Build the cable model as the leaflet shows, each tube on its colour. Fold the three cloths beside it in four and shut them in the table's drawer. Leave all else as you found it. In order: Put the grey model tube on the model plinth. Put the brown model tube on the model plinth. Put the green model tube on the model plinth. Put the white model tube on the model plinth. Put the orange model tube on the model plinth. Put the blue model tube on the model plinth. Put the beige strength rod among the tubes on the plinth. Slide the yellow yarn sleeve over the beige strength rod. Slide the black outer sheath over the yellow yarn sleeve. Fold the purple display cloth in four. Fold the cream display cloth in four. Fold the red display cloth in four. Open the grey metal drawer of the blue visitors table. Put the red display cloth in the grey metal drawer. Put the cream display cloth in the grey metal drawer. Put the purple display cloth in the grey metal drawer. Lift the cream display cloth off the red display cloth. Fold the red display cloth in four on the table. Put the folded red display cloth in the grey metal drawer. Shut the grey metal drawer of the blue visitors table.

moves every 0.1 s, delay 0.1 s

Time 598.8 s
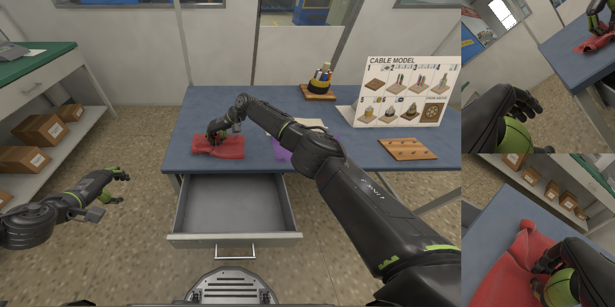C548 R487626378496600500402496519001t516545621i521560624m504562624r487560622l472562609e549571311 L415617320509594534499534406051t514486624i521421626m504420625r487420621l473418610e368531240 E500548

R503501499m500496499r500498500l500498500
R504501499i499490497r500498500
Rt501511496
Rl501499500
R502502498i500489497m500496499r500499500
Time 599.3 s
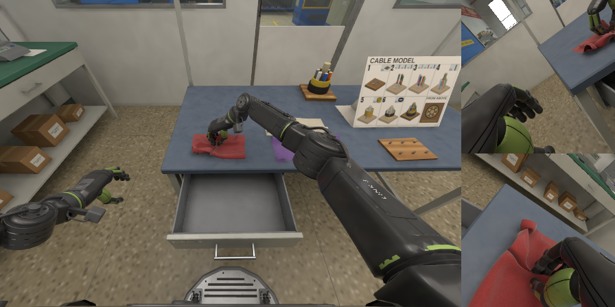C548 R487626378496600500402496519000t516545621i521560625m504561624r487558622l472560609e550571311 L415617320509594534499534406051t514486624i521421626m504420625r487420621l473418610e368531240 E500548

Rl500498500
R502501498500500500500t501512495r500498500
Ri499488496m501495498
R502502499l500499500
hold
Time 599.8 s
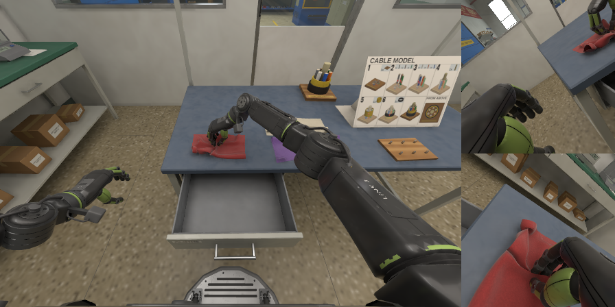C548 R487626378496600500402496519000t516545621i521560625m504560625r487556622l472558609e550571311 L415617320509594534499534406051t514486624i521421626m504420625r487420621l473418610e368531240 E500548

hold
Rt501513494
R501499499500500500500
R501500499
hold
R501499499
R501497499
R501495499
